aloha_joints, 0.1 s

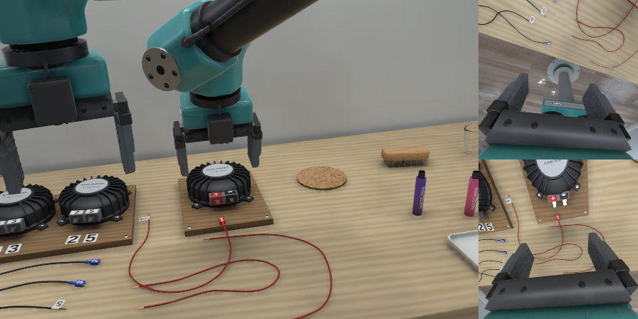R joints -26 52 77 -32 54 52, 742 8 144, 21 -3 -98, -15 -99 0, 94. L joints -17 24 103 -22 62 29, 577 197 238, 0 0 -100, 0 -100 0, 94. Camera 143 160 412, 87 -27 -40, -32 -95 -5
[-0.299, 0.412, 1.792, -0.380, 1.076, 0.504, 1.00, -0.456, 0.908, 1.346, -0.552, 0.935, 0.909, 1.00]

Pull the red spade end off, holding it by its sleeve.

done
